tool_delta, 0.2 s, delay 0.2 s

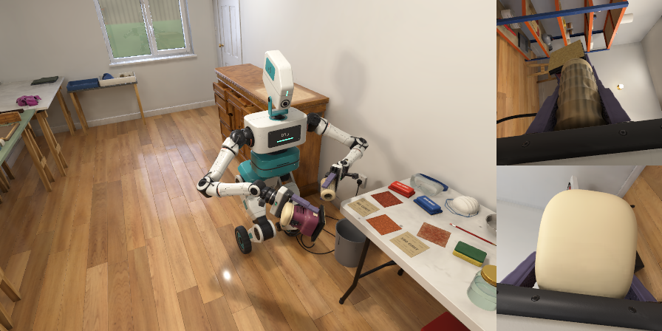R 221 794 872, 81 28 -51, -29 96 6, 98. L 311 777 1034, -56 -4 -83, 3 -100 3, 55. Base. Camera 1669, -2 52 86, 100 4 0

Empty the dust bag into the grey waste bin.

R499497498500500499490 L554534422492506495490 B500500500
